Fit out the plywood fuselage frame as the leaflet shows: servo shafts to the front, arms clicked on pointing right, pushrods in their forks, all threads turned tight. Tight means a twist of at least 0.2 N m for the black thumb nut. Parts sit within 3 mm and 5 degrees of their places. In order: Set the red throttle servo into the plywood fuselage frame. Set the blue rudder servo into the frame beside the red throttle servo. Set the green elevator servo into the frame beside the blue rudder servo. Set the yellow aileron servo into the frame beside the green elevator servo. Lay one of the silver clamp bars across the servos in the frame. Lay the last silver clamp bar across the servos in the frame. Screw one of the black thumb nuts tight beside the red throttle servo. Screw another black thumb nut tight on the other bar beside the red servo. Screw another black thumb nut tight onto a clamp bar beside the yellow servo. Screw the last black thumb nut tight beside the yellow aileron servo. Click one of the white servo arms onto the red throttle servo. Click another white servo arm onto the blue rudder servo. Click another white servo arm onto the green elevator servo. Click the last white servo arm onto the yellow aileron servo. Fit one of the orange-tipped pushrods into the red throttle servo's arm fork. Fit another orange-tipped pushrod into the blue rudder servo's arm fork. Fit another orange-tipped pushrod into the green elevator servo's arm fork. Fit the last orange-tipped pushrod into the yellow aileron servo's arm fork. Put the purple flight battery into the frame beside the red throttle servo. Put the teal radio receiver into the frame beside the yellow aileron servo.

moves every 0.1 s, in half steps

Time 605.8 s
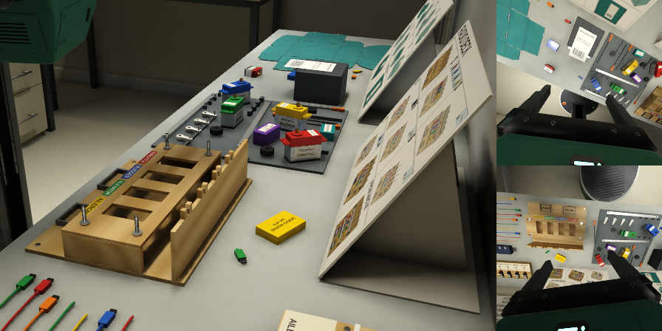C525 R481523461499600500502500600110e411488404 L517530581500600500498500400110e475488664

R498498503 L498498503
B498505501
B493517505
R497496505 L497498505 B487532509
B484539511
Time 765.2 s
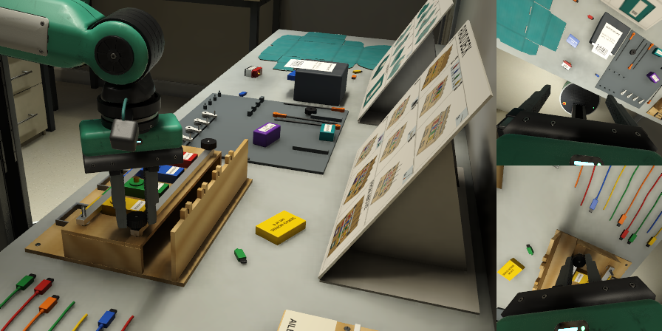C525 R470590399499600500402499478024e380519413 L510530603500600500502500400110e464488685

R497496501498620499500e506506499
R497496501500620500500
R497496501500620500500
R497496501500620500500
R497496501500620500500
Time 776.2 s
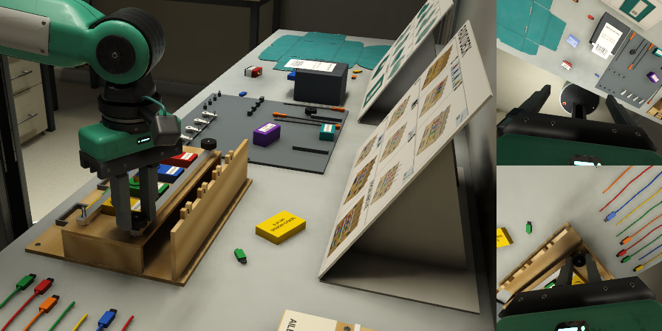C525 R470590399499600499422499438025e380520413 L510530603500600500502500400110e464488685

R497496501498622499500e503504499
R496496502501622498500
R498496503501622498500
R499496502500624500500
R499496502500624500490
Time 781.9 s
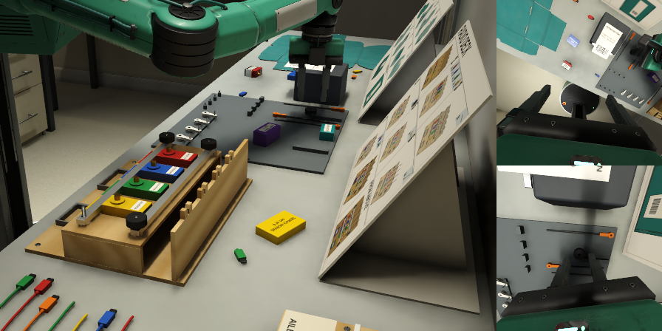C525 R539597541500600499600500498036e477550474 L510530604500600500501500400110e464488685

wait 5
R498498499
hold
hold
R498506499
R498516499
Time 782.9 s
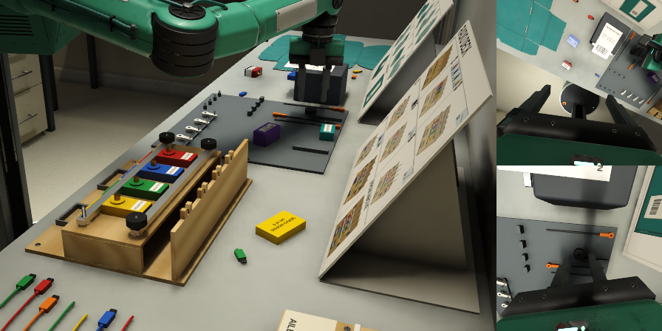C525 R539598541499600499600501499036e477550474 L510530604500600500502500400110e464488685

R498524499
R500524500
R497520501
R497516501
R498510499
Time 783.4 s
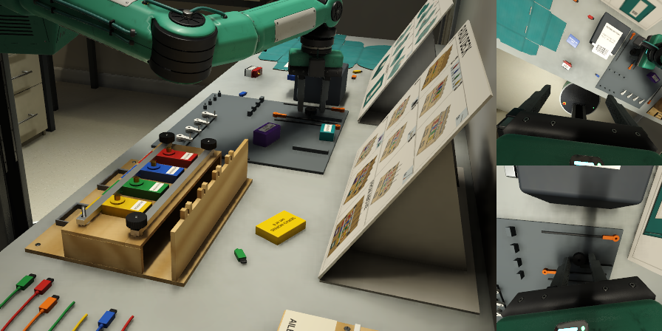C525 R539604541499600499600501499036e476552474 L510530604500600500502500400110e464488685

R498506499
hold
hold
R497498501501502498463
hold
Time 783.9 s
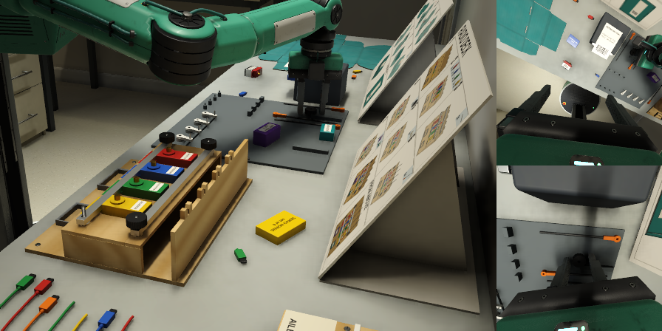C525 R539605541500600499600500498030e476553474 L510530604500600500502500400110e464488685

R498498499500500500500
hold
hold
hold
R497482498
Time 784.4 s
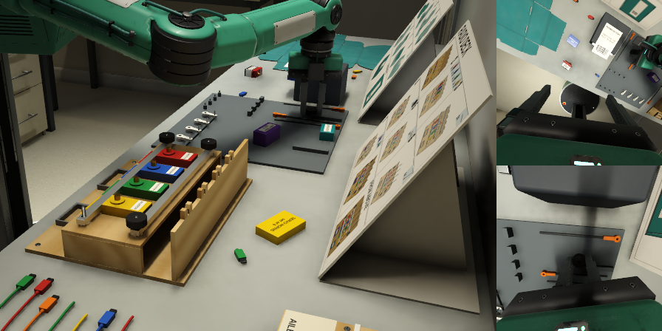C525 R539605541500600499600500498024e476553474 L510530604500600500502500400110e464488685

R492466490500498500500
R479452469500492500500
R462446444500486500500
R447446415500480500500
R435452399500476500500
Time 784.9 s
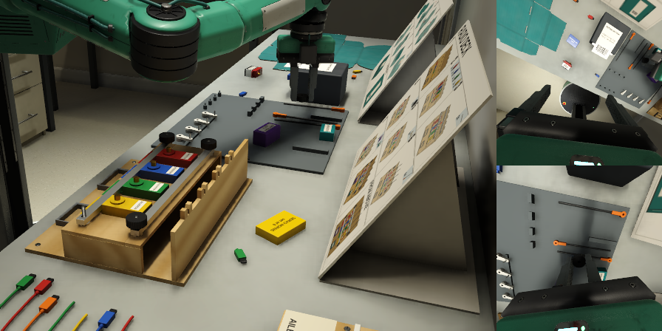C525 R531592527500600499600500510024e471548461 L510530604500600499501499400110e464488685

R430462389499472502500
R428470388499472502500
R427476387501472503500
R425480385501472503500
R425482385499470502500
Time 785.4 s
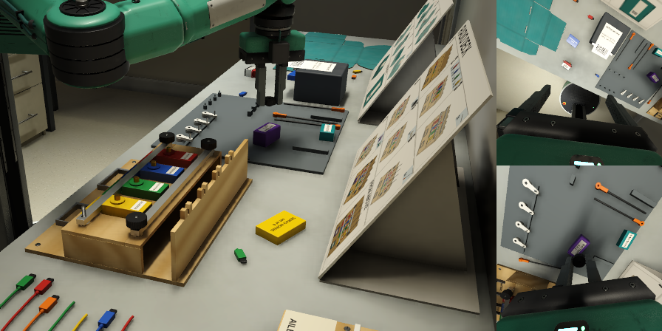C525 R512585497500600499594500535024e450543435 L510530604499600500502500400110e464488685

R424484387499472502500
R424488387499472502500
R424488387500472500500
R424490387500472500500
R425492390499472502500
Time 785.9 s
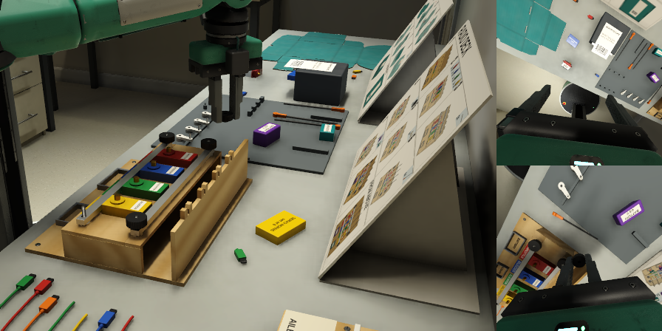C525 R493583467500600500582500557024e419536418 L510530603500600500502500400110e464488685

R425492390499472502500
R426492388499472502500
R426496388500472500500
R426498388498470499500
R426498388498470499500
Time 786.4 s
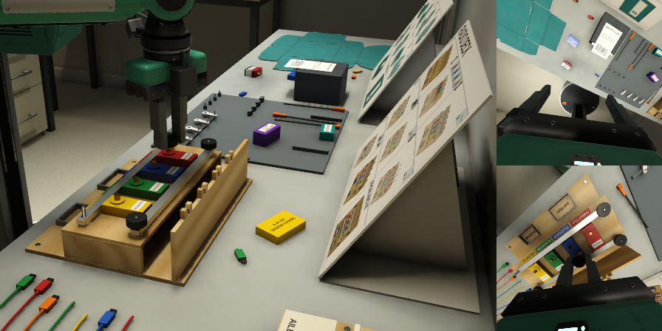C525 R474582438500600499564500577024e387525412 L510530603500600500502500400110e464488685

R428498388499472502500e407470506
R429502386499472502500
R432506390500472500500
R438508403498476499500
R448508421497480501500
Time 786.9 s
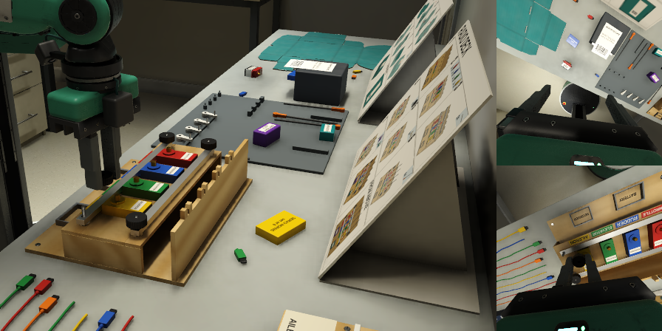C525 R456583410500600500544500590024e365517415 L509530603500600500502500400110e465488685

R466510448497486501500
R480512471500492500500
R491508488500496500500
R495500497
hold
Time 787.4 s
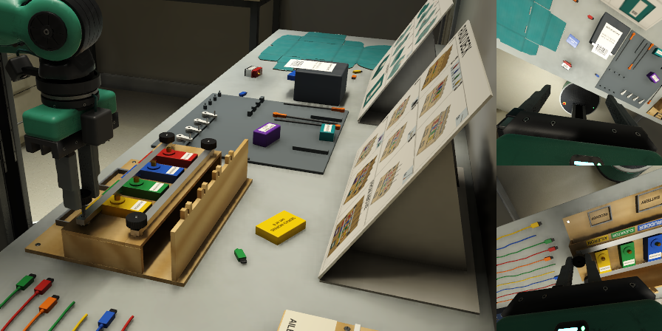C525 R453586403500600500539501592024e362516416 L510530603499600500502500400110e465488685

hold
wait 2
R500498504
R501498506
hold
R498496503
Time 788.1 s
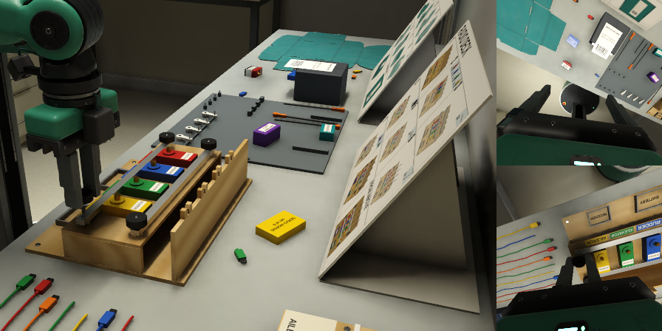C525 R453586404500600499539501592024e362516416 L510530603500600500502500400110e465488685

hold
hold
hold
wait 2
R499502502
R499506502
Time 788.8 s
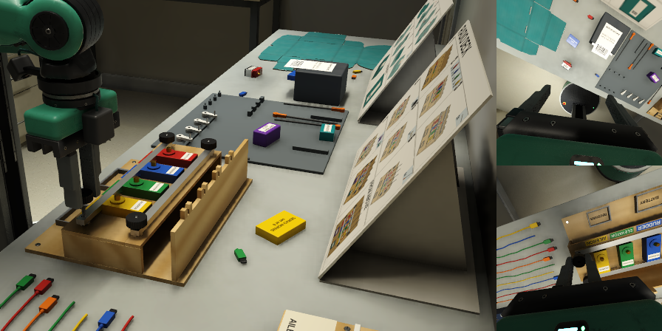C525 R453586404500600500539501592024e362516416 L510530603500600500502500400110e465488685

R498508503
R498506503
R497504501
R497504501
hold
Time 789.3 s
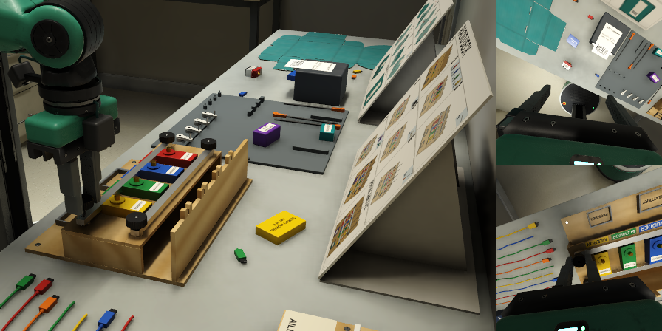C525 R453588404500600500539501592024e362516416 L510530603500600500502500400110e465488685

hold
hold
R499500502
R499506502
R499508502
R497506501500508500504
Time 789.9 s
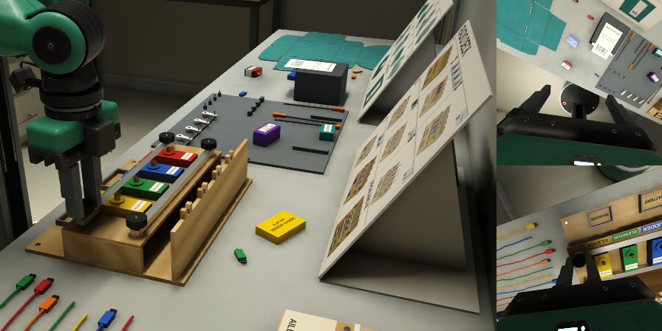C525 R453590404500600500540501592024e363516416 L510530603500600500502500400110e465488685

R497502501500550500500e506506499
R497500501500594500500
R497498501500616500500
R497498501498620499500e506500499
R497498501498622499500
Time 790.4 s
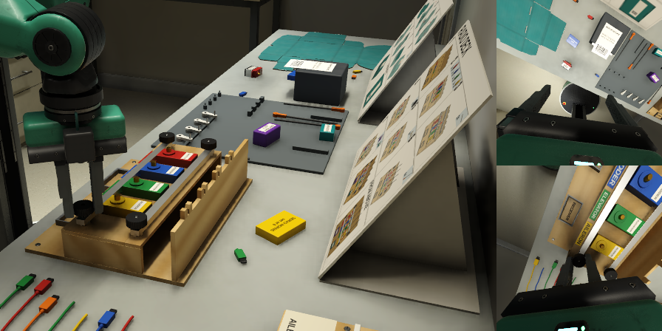C525 R453590404499600499596501528024e363515416 L510530603500600500501500400110e464488684

R499498502501620498500
R499498502501622498500e506502499
R499498502498622499500
R499498502498622499500
R499498502499620497500e503500499
